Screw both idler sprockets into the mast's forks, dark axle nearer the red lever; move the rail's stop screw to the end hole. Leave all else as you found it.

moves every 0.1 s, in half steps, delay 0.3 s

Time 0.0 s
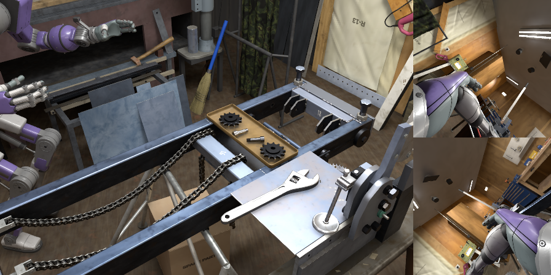C537 R378639496563489576575483436096t515488623i521606624m504606625r487607622e284704499 L412659629548483414417522449096t515512623i521394624m504394625r487393622e301690680

hold
B503500497
B511500488
B522499475
B534498463
B545497452
B553496443
B559496435
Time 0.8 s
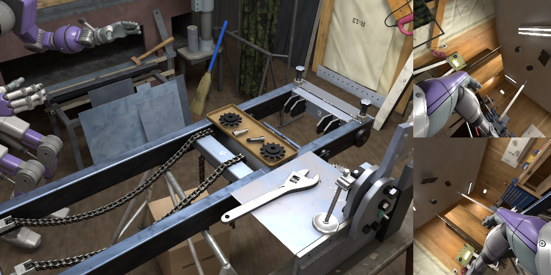C537 R380639491567489573571483432096t515488623i521606624m504606625r487607622e285704499 L420659622544483412414522453096t515512623i521394624m504394625r487393622e308690679

B563495430
B567494425
B568494425
B568494426
B564494429
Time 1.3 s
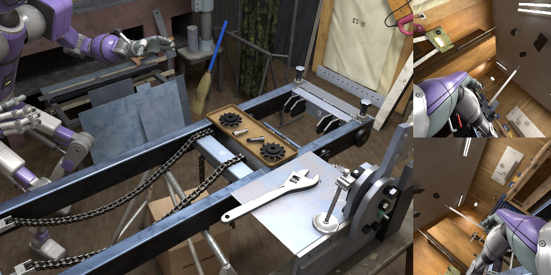C537 R387639464582489556554483418096t515488623i521606624m504606625r487607622e295704494 L456659583522483404406522474096t515512623i521394624m504394625r487393622e357690665

B558495436
B551496444
B544497452
B535498461
B523499474
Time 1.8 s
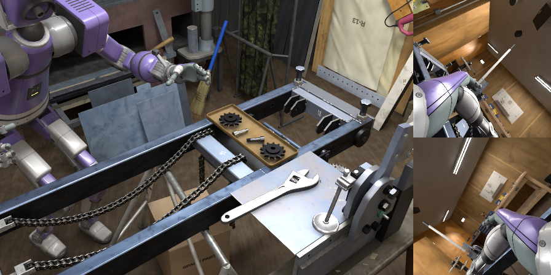C537 R387639433594489533531483406096t515488623i521606624m504606625r487607622e306704485 L484659529497483401403522499096t515512623i521394624m504394625r487393622e410690633

B511500487
hold
hold
B495498506
B490496512
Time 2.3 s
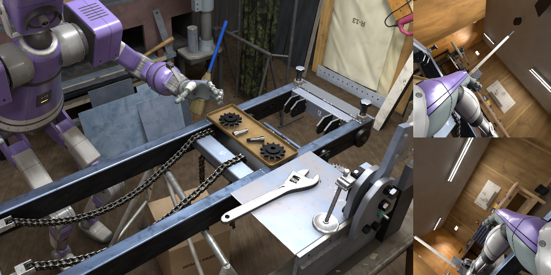C537 R384639420597489523521483404096t515488623i521606624m504606625r487607622e310704479 L491659506487483402403522509096t515512623i521394624m504394625r487393622e432690614

hold
hold
hold
hold
hold
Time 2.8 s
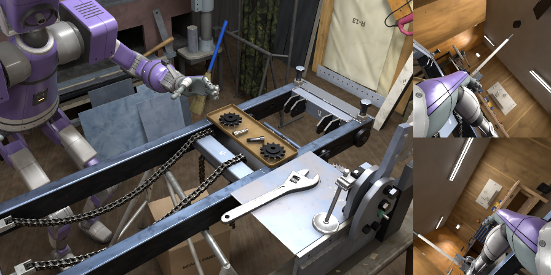C537 R383639423596488526523483404096t515488623i521606624m504606625r487607622e308704480 L488658511489483402403523507096t515512623i521394624m504394625r487393622e427690617

hold
hold
hold
hold
hold
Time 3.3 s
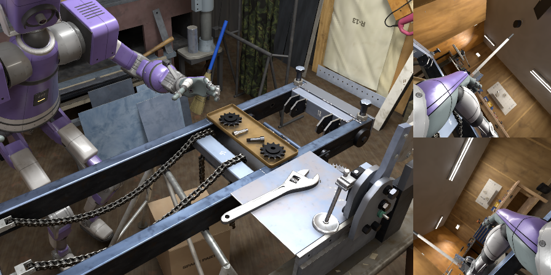C537 R384639422596489525523483404096t515488623i521606624m504606625r487607622e308704480 L489659511489483402403522507096t515512623i521394624m504394625r487393622e427690617

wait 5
B499500501
B497500503
B495500505
B495500506
B496500504
Rm500499500 B502500498
Ri498500500m500485500r500492501
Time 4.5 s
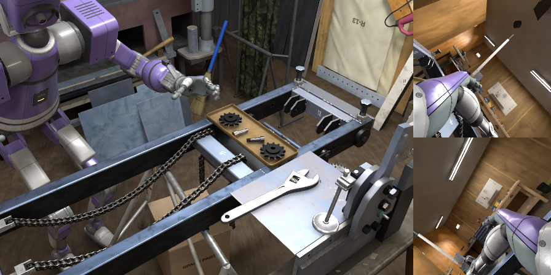C537 R384639423596489526524483404096t515488623i521606624m504606625r487607622e308704480 L488659512490483402403522506096t515512623i521394624m504394625r487393622e426690618

Ri496500500m500453485r500462496
Ri495500500m501445465r502437471
Rm502459453r502447450
Ri498500500m502483465r503473454
Rr501496473
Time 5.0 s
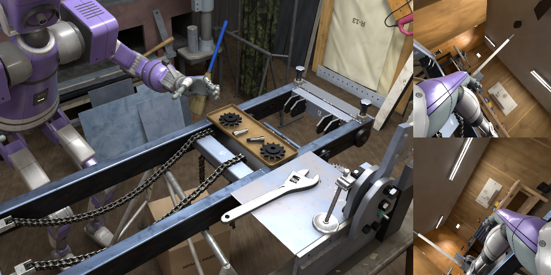C537 R384639423596489526524483404092t515488623i519606624m504585624r487593623e308704480 L489659512490483402403522506096t515512623i521394624m504394625r487393622e426690618

Rm501499495
Rr500501496
R501492498
R503478497
R506458494
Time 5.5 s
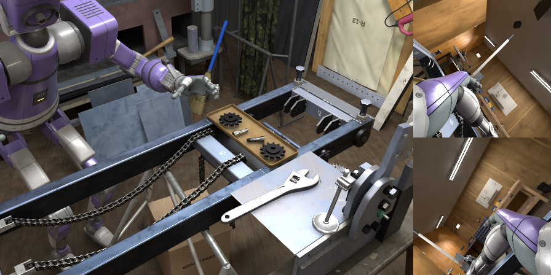C537 R384639423596489526524483404072t515488623i515605624m506544575r490540568e308704480 L488659513490483402403522506096t515512623i521394624m504394625r487393622e426690618

R508440488
R509424486
R511414485
R511412485
R511416485
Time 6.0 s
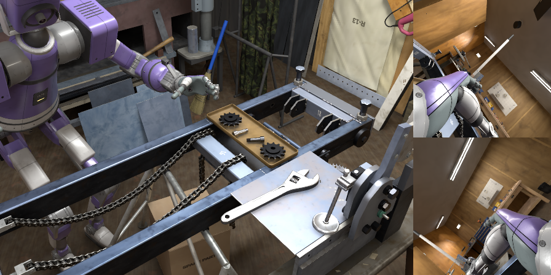C537 R385631422596489526524483404072t515488623i515606624m507544575r490540566e307701470 L488659513490483402403522506096t515512623i521394624m504394625r487393622e426690618

R508432488
R505450491
R504470495
R501488496
R501498498
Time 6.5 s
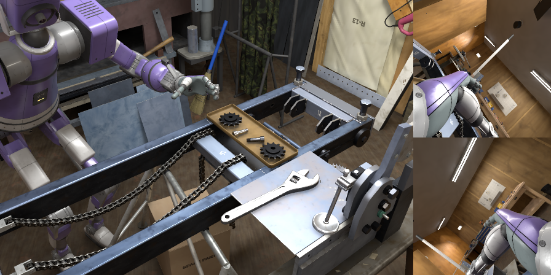C537 R388609418596489526524483404072t515488623i515606624m507544575r490540566e305686447 L488659513490483402403522506096t515512623i521394624m504394625r487393622e426690618

hold
hold
hold
R504500501500498500500
R510500501500496500500e513502494
R518500504500494500500e518502491
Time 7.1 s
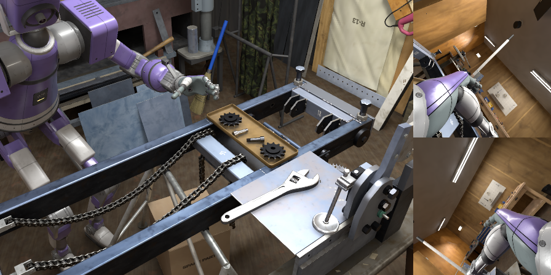C537 R388605417596489526524483404072t515488623i515606624m507544575r490540566e305683444 L488659513490483402403522506096t515512623i521394624m504394625r487393622e426690618

R526502504500492500500e518500489
R534502507500490500500e521498486
R541502509500488500500e527498481
R550502514499484502500e532496479
R557502519499482502500e537494476
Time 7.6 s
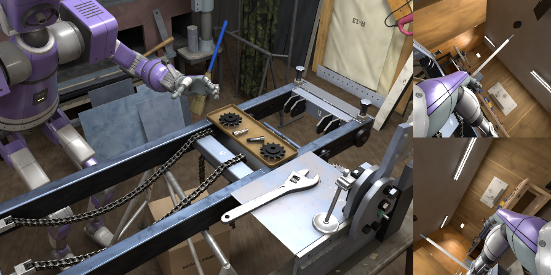C537 R393605418594489531529483406072t515488623i515606624m507544575r490540566e308683442 L488659513490483402403522506096t515512623i521394624m504394625r487393622e426690618

R562502522497482501500e540490475
R569504527497480503500e542488474
R575504533496478507500e545482471
R579504541494478506500e549478472
R581508548491478508500
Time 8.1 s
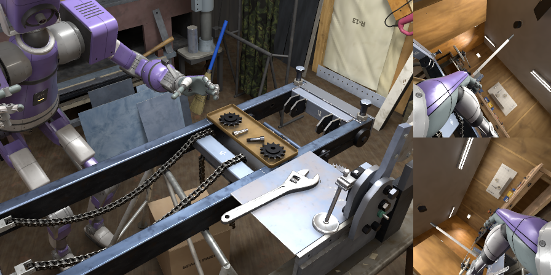C537 R408606424589491545543482412072t515488623i515606624m507544575r490540566e317681436 L488659513490483402403522506096t515512623i521394624m504394625r487393622e426690618

R582510552491476510500
R583514556487478513500e550464470
R581518560485478514500e545458471
R578524563485480514500e544456474
R576530563482482515500e543452476
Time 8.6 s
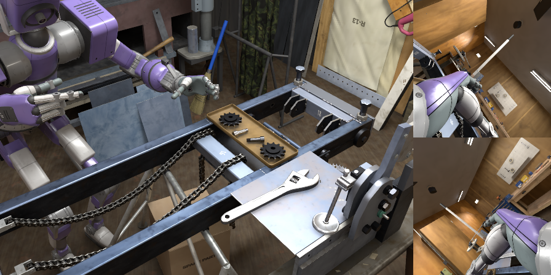C537 R429608436577501564563481424072t515488623i515606624m507544575r490540566e330675429 L488659513490483402403522506096t515512623i521394624m504394625r487393622e426690618

R571536559480484517500e541448478
R564540555477484518500e538446481
R560546549477486520500e535442482
R554552541475490519500e530440485
R547554530475492519500e525444487
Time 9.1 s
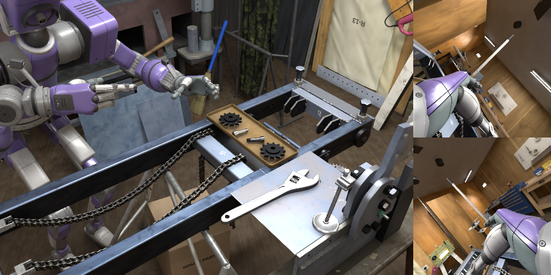C537 R448617453563522574577480440072t515488623i515606624m507544575r490540566e342663422 L488659513490483402403522506096t515512623i521394624m504394625r487393622e426690618

R539554521475494519500e522444490
R532556512475496517500e517444493
R527556502475498517500e515446494
R521552492475500517500e512448495
R517548487476502515500e509452499
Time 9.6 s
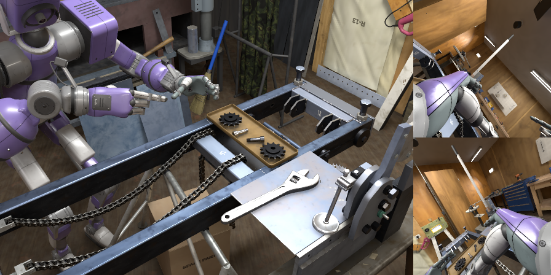C537 R461632462551549571586482452072t515488623i515606624m507544575r490540566e351649419 L488659513490483402403522506096t515512623i521394624m504394625r487393622e426690618

R513542481479502512500e506456500
R509538478482502511500e504462499
R506534475484504511500e500464500
R504526476484504510500e504472501
R501520477487502508500e499474502
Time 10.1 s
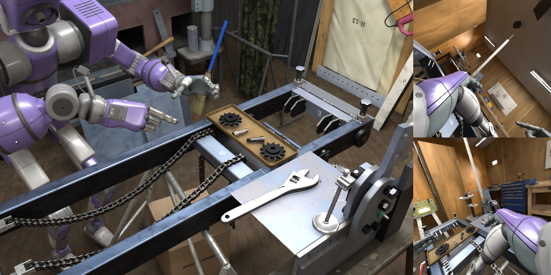C537 R465646458543568559588484455072t515488623i515606624m507544575r490540566e353635418 L488659513490483402403522506096t515512623i521394624m504394625r487393622e426689618

R500518481489502507500e497480501
R500508487e497482501
R500510494497502503500e498494499
hold
hold
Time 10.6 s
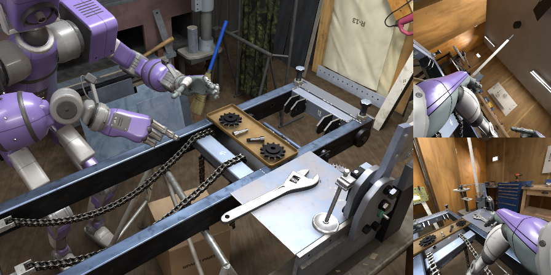C537 R466652452539578549588485455072t515488623i515606624m507544575r490540566e354628418 L488659513490483402403522506096t515512623i521394624m504394625r487393622e426689618

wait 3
Lr500502500
Li501500500m501500500r500520501
Li502500500m502500500r501551487
Li502500500r502562457
Lr502541448
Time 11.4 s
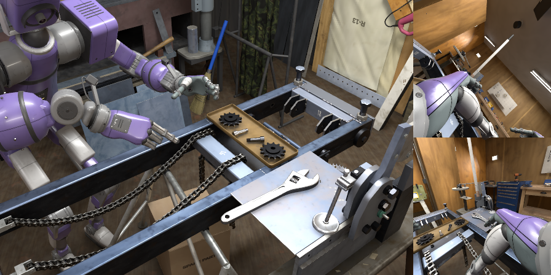C537 R466653452539578548588485454072t515488623i515606624m507544575r490540566e354627418 L488659513490483402403522506096t515512623i521394624m504394625r487394622e426690618

Lr502515463
Lr501500484
Lr500500494
hold
L501500498
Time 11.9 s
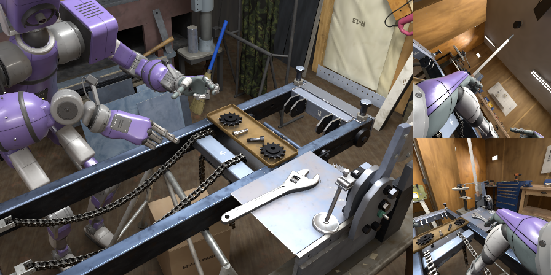C537 R466653452539578548588485454072t515488623i515606624m507544575r490540566e354627418 L488659513490483402403522506096t515512623i523394624m506394625r490460572e426690618

L502500492
L503500484502500501500
L506500477504502501500
L507498466506502502500
L507498458508502502500
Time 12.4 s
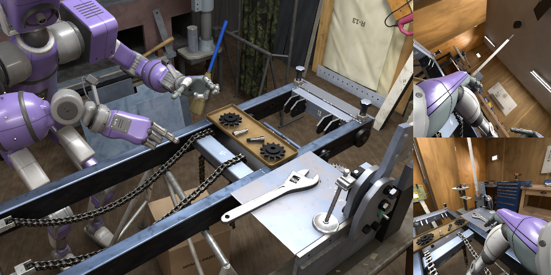C537 R466653452539579548588485454072t515488623i515606624m507544575r490540566e354627418 L488659512490483402403522506096t515512623i523394624m506394625r490460566e427690618

L507500452510502501500
L507500447513504500500e547494473
L506500443517504499500e552490471
L503502438521506499500e557484466
L503506438524506497500e559478467
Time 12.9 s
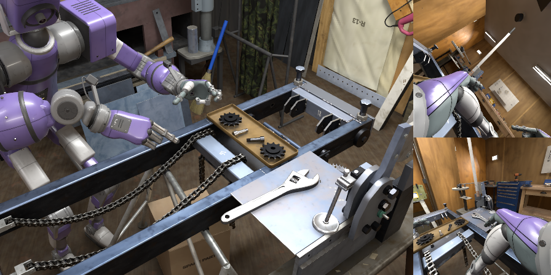C537 R466653452539579548588485454072t515488623i515606624m507544575r490540566e354627418 L490659502488489401403520509096t515512623i523394624m506394625r490460566e435690613

L501506439529506495500e562472465
L502508442534506492500e564464466
L502512448537504491500
L505516458540504488500
L509520467544504487500
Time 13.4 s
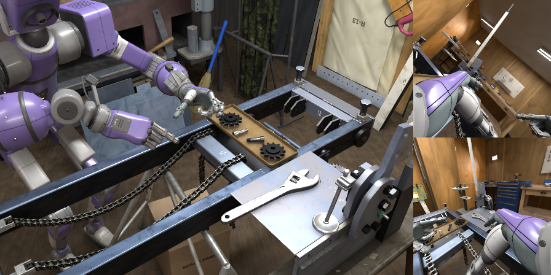C537 R466653452539579548588485454072t515488623i515606624m507544575r490540566e354627418 L491660486483508402404520518096t515512623i523394624m506394625r490460566e450685604

L515520480547502486500
L520520492547500484500e546436481
L525522506549500485500e542430488
L531520521549498485500e534432492
L536516533549496485500e527434494
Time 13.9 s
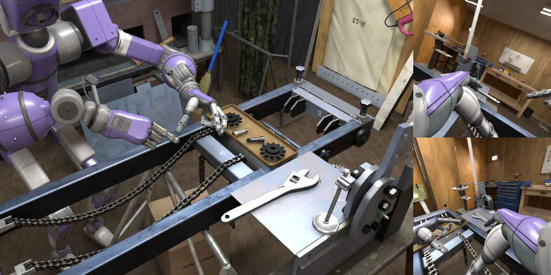C537 R466653452539579548588485454072t515488623i515606624m507544575r490540566e354627418 L493667476483546413407521529096t515512623i523394624m506394625r490460566e465673596

L540510545549494486500e521434499
L539506555547494490500e516440501
L540504564547492492500e513442506
L537500567542492493500e508446509
L535496568540492494500e503452509
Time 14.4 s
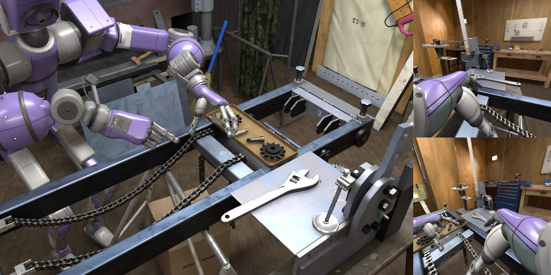C537 R466653452539579548588485454072t515488623i515606624m507544575r490540566e354627418 L502673483494581442409519536096t515512623i523394624m506394625r490460566e473655594

L528494568537492497500e501456511
L524492567534492500500e499460515
L519492563529492501500e498466512
L516492556523492501500e496474513
L512490546518494502500e496478511
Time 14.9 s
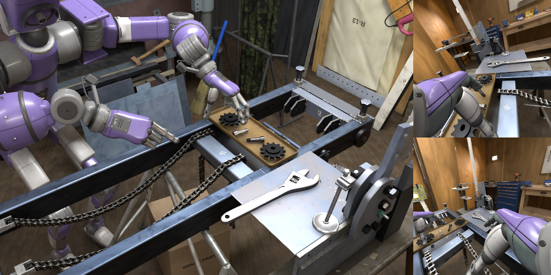C537 R466653452539579548588485454072t515488623i515606624m507544575r490540566e354627418 L511673502501597476407510535096t515512623i523394624m506394625r490460566e475641597

L507494536516496503500e498484506
L505494529512496502500
L503496518508498501500
L501498509
hold
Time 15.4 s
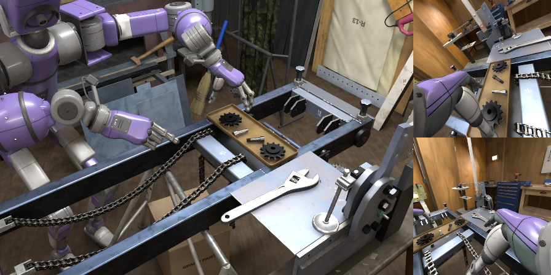C537 R466653452538579549588485454072t515488623i515606624m507544575r490540566e354628418 L515671517500600496405502530096t515512623i523394624m506394625r490460566e474635600

hold
hold
L501506498t500495501i500509501m500506500
L501512498t500489501i500514501m500511500
L501518496t500489501i501514500m500512500
L501522496t500489500i501504500m500511500
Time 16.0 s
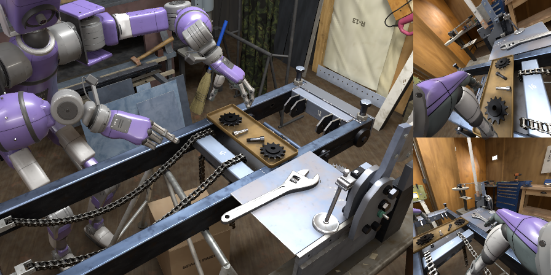C537 R466653452539579548588485454072t515488623i515606624m507544575r490540566e354627418 L516671520500600500404500529096t515512623i523394624m506394625r490460566e474634600

L502524494500502500500t500495500i500503500m500505500
L500526494t500498500i500502500m501500500
L500528494t500493501i500506500m500503500r500500499
L502528494t500498500i500501500m500502500r501500500
L501526496t500495500i500502500m500503500r500500499
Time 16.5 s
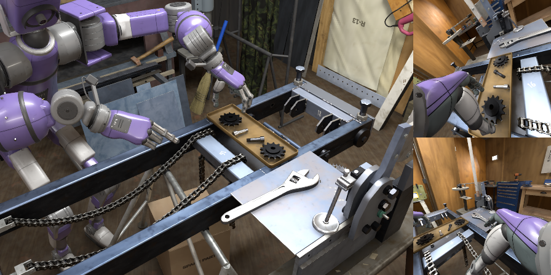C537 R466653452539579548588485454072t515488623i515606624m507544575r490540566e354627418 L516676519500600500405500530073t515498624i524409625m506409625r490460566e474635600

L501522498t500502500i500498500r500500501
L500520500
L500518500t500502500
L500514500
L500510500m500499500r500500499
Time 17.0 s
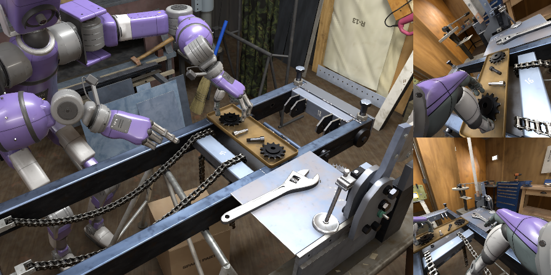C537 R466653452539579548588485454072t515488623i515606624m507544575r490540566e354627418 L516683518500600500405500530066t515493625i524413625m506411625r490460566e474638599

hold
L500502500
hold
hold
Lt500498500i500503500m500503500
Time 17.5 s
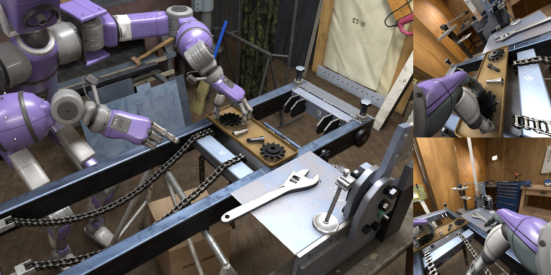C537 R466653452539579548588485454072t515488623i515606624m507544575r490540566e354627418 L516686518500600500405500530069t515495625i524411625m506411625r490460566e474639599

Lt500496500i500505500m500505500
Li500505500m500505500
Lt500496500i500505500m500505500
Lt500497500i500505500m500505500
Lt500497500i500505500m500505500
Lt500496500i499500500m500505500
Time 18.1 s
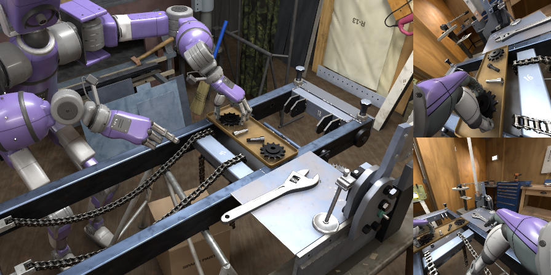C537 R466653452539579548588485454072t515488623i515606624m507544575r490540566e354627418 L516686518500600500405500530061t515492625i524416625m506415625r490460566e474639599

Li500499500m500499500
Lt500501500m500499500
Lt500485498i500509499m500509498r500500499
Lt502467493i499518497m499518495r500500497
Lt504455486i498524495m499523492
Lm499522493r500500497
Lt504455486i498524495m500524493r500500497
Li498525495
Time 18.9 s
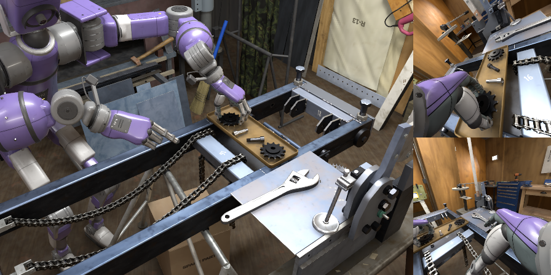C537 R466653452539579548588485454072t515488623i515606624m507544575r490540566e354627418 L516686518500600500405500530051t515487624i524421625m506421625r490460563e474639599

Lr500500497
hold
Lt504455485r500499497
hold
hold
Lr500499499
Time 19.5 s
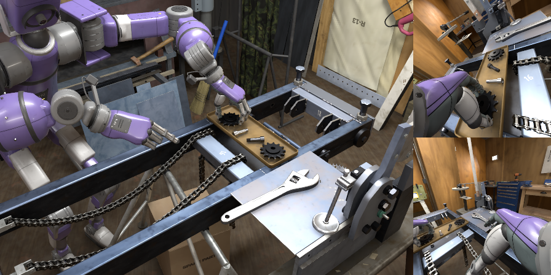C537 R466653452539579548588485454072t515488623i515606624m507544575r490540566e354627418 L516686518500600500405500530051t515487625i525422625m507421625r490460559e474639599

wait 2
R501498503498498499500t500505501i500495501 L500490500r500499499
R504496508t500511502i500490502 L500480500
R506494513497496497500t500511501i500488501 L500464500e500484500
R510492516497494497500t500512500i500489500 L500456500499500502500e501480496
R512492521496494499500t500510501i500490501m500500498r500500499 L500452500497498503500
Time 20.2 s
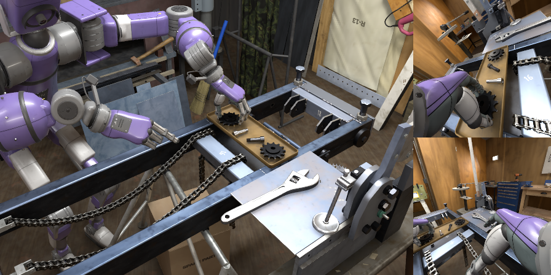C537 R466653452538579548588485455067t515491624i515602625m507544575r490540566e354627418 L516685518500600500405500530051t515487625i525422625m507421625r490457556e474639599

R515490524494494498500t499500500i500499500m500500499 L501456498496494507500
R516486528493492496500t500501500i500499500 L500464500492488512500
R519484531493490496500t500514499i500486499m500500499r500500499 L501474498486482517500
R520484534493490496500t500499500i499500500m500500501r500500501 L501484498482480522500
R522484537492490498500t500503500i500498500 L501486498482478524500
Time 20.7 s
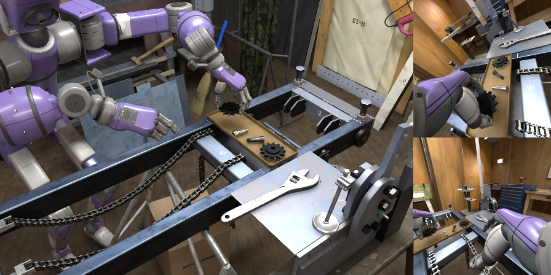C537 R469650457538580547590481460048t515504625i515589626m507544574r490540566e358626419 L516674518496600497404497527051t515487625i525422625m507421625r490457556e475635599

R522484537492490498500t500494500i500508500r500500501 L499488497482478524500
R522482537493490496500t500498499 L499488497482476524500
R522484537491488495500 L498490499482476524500
R522484537491488495500 L498492499482478524500
R522484537493490496500 L498492499482478524500
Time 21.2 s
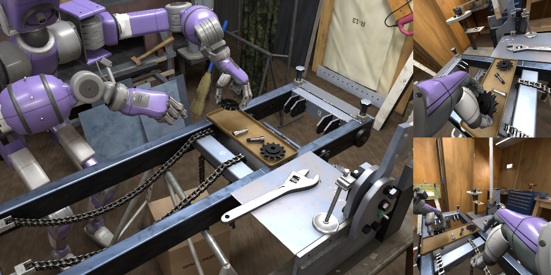C537 R475646466536582545592476470043t515507625i515586626m507544574r490540566e366624422 L515671516479595479402480510051t515487625i525422625m507421625r490457556e475634599

R522482537493490496500 L498490499481476525500
R522484535493490496500 L498488499481476525500
R520486534493490496500 L498492499482478524500
R522486535493490496500e528484518 L497492497482478524500
R520486534492492498500 L496492499482478524500e493498515
